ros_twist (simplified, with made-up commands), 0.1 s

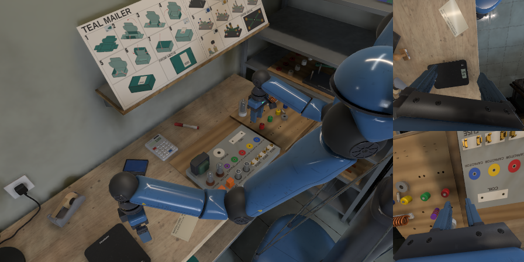R 470 -230 941, -1 1 -100, 17 99 1, 33. L 501 495 1046, 0 0 -100, -86 50 0, 94. Base. Camera 85 670 1880, 44 -52 -73, -80 -59 -7

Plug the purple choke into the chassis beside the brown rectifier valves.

right_twist: {linear: {x: 0.078, y: -0.216, z: -0.038}, angular: {x: 0.00, y: 0.00, z: 0.00}}
right_gripper: {position: 0.033}
left_twist: {linear: {x: 0.000, y: 0.000, z: 0.000}, angular: {x: 0.00, y: 0.00, z: 0.00}}
left_gripper: {position: 0.094}
cmd_vel: {linear: {x: 0.000, y: 0.000}, angular: {z: 0.00}}
